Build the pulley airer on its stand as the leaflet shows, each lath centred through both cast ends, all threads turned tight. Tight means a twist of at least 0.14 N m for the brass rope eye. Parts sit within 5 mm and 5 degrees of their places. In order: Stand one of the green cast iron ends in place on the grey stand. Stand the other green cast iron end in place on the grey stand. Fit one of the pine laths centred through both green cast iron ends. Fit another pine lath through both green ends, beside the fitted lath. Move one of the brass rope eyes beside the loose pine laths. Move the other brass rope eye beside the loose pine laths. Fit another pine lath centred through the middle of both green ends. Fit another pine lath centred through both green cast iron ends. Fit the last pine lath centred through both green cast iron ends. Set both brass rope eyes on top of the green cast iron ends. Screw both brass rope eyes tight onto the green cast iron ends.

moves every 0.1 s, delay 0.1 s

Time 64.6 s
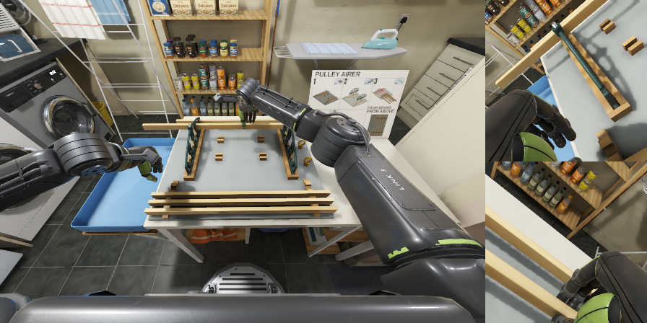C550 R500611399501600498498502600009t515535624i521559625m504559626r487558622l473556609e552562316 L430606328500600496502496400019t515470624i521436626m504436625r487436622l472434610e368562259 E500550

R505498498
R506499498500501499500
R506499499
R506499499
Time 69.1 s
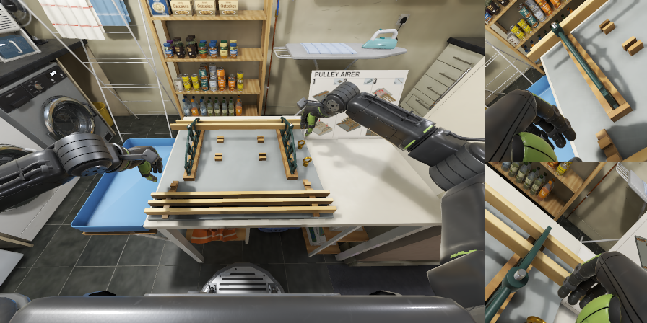C550 R563609385500600501496499600032t515523624i521570626m504570626r487571622l473572609e606562296 L429607328500600496502496400019t515470624i521436626m504436625r487436622l472434610e368562259 E500550

R501514497500500500500
R501505499
hold
R500499499
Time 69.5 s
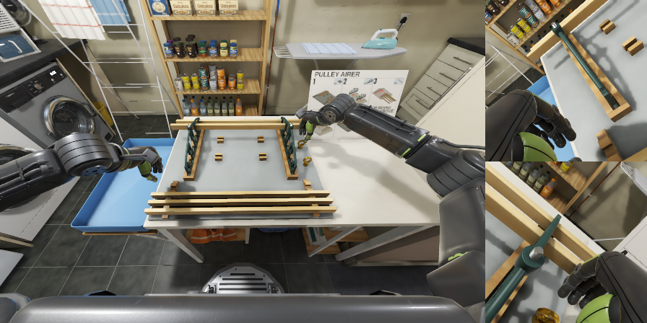C550 R563615384500600501495499600032t515523624i521570626m504570626r487571622l473572609e607565295 L429607328500600496502496400019t515470624i521436626m504436625r487436622l472434610e368562259 E500550

hold
R500499499
hold
hold
R499499500
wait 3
R501504499
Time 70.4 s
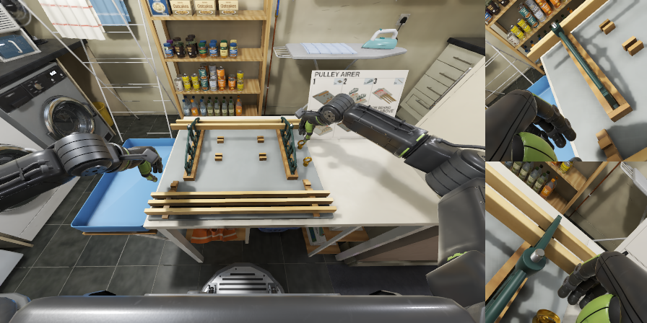C550 R563615384500600501495499600032t515523624i521570626m504570626r487571622l473572609e607565295 L429607328500600496502496400019t515470624i521436626m504436625r487436622l472434610e368562259 E500550

R500511499
R500520499500501500500
R500526499500502500500
R500526499m500501500
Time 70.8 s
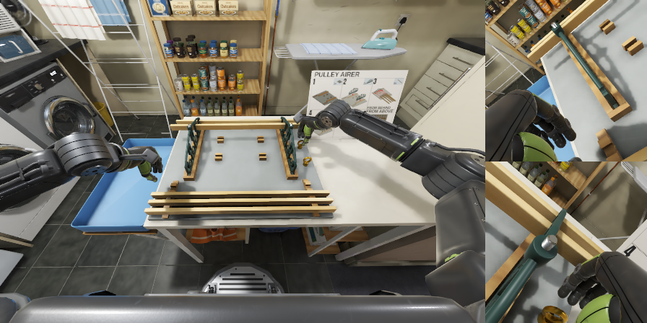C550 R563623385500600501496499600032t515523624i521570626m504570626r487571622l473572609e606569295 L429607328500600497502497400019t515470624i521436626m504436625r487436622l472434610e368562259 E500550

R500519499
R500513499
R500508498t500505500i500494500m500494500r500495500l500495500
R501503499
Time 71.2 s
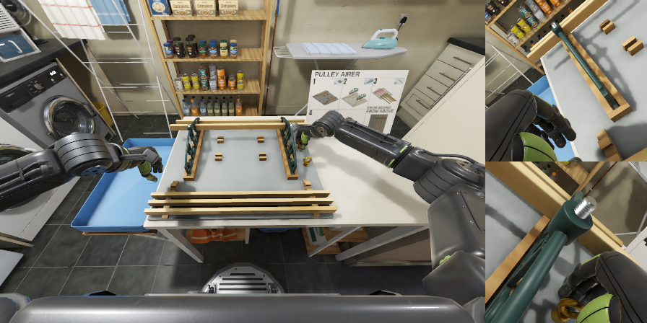C550 R563630384500600501497499600030t515524624i521569626m504569626r487570622l473571609e605572295 L429607328500600496502496400019t515470624i521436626m504436625r487436622l472434610e368562259 E500550

R501500499t500505500i500494500m500494500r500495500l500495500
Rt500505500i500494500m500494500r500495500l500495500
Ri500494500m500494500r500495500
Rt500504500i500493500m500494500r500495500l500496500
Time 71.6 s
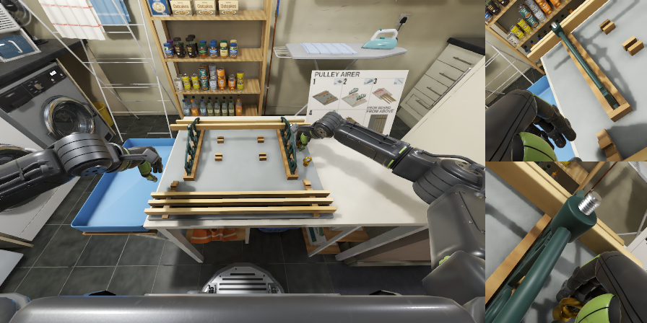C550 R563630384500600501497499600016t515530624i521562626m504561626r487563622l473565609e605572295 L429607328500600496502496400019t515470624i521436626m504436625r487436622l472434610e368562259 E500550

Rt500505500i500493499m500496499r500495500l500496500
Rt500500499i500493499m500499499r500495500l500496500
Rt501506498i500496498m500497498r500492500l500492500
Rt501511497i500494498m500495498
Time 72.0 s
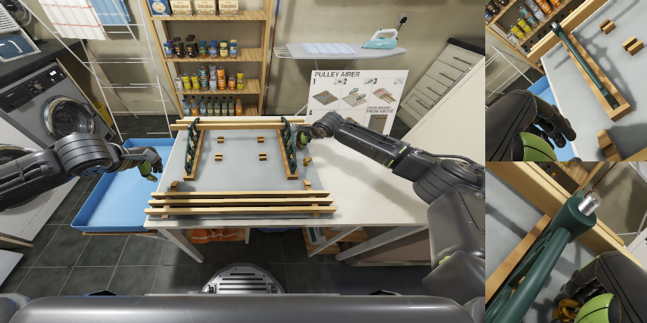C550 R563630385500600501497499600013t515530624i521558626m504559626r487556622l473559609e605572295 L429607328500600496502496400019t515470624i521436626m504436625r487436622l472434610e368562259 E500550

Rt502516495i499493497m501494498
hold
Rt501514496i499492497l500499500
Ri500491497m500493497
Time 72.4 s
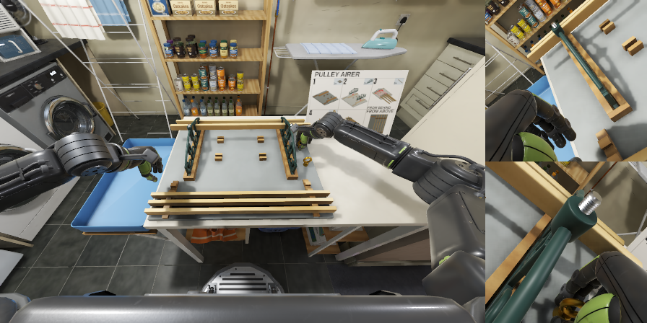C550 R563630384500600501497499600011t516533624i521558626m504559626r487552622l473554609e605572295 L429607328500600496502497400019t515470624i521436626m504436625r487436622l472434610e368562259 E500550

hold
hold
R501499499
R501495499
